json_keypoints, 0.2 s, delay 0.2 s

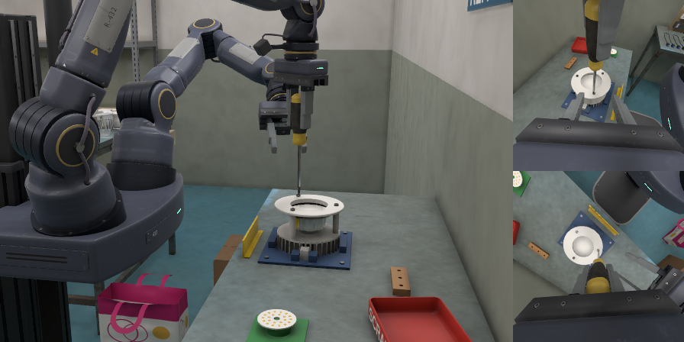R 431 67 248, -1 1 -100, -72 69 1, 29. L 404 130 184, 22 -79 -57, -96 -27 0, 52. Base. Camera 543 -1013 415, -17 95 -24, 98 18 0
{"right": {"points": [431.7, 66.8, 367.6, 448.6, 50.5, 247.4, 413.4, 84.3, 247.8]}, "left": {"points": [377.6, 225.4, 252.1, 368.9, 120.8, 183.6, 438.6, 140.0, 183.6]}, "base": [0.0, 0.0, 0.000]}

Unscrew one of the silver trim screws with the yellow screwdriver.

{"right": {"points": [432.9, 68.0, 364.8, 441.9, 69.0, 244.8, 422.1, 65.4, 244.9]}, "left": {"points": [377.9, 225.4, 251.9, 369.2, 120.8, 183.4, 438.9, 140.0, 183.4]}}
